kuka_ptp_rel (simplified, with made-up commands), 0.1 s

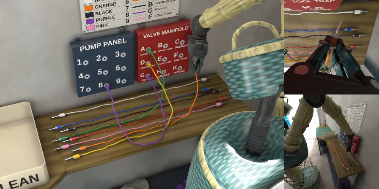R joints 149 21 3 107 -31 -43 41, 719 -354 982, 4 -3 -100, -46 -89 1, 14. Torso joints 589. Base. Camera -369 601 2007, 65 -40 -64, -52 -86 1

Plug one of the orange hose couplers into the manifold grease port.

PTP_REL {A1 -0.84, A2 0.08, A3 1.47, A4 -0.20, A5 -0.34, A6 0.05, A7 -2.73}
GRIP(0.0)
